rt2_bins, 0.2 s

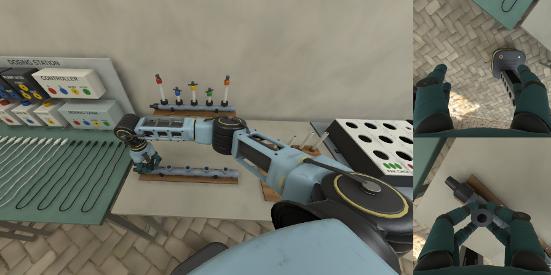R 519 14 869, 0 0 -100, 19 -98 0, 11, tips 19 -13 130, 19 14 131, -19 13 131, -19 -14 130. L 328 377 1068, 0 0 -100, 0 -100 0, 112, tips 19 66 131, 19 -66 131, -19 -66 131, -19 66 131. Base. Head -29 47. Camera 123 -37 1388, 59 -34 -73, -49 -87 0

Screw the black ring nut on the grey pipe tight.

0 128 128 128 128 128 37 255 128 128 128 128 128 128 128 128 128 128 128 128 128 128 128 128 128 128 0 128 128 128 128 128 128 128 128 128 128 128 128 128 128 128 128 128
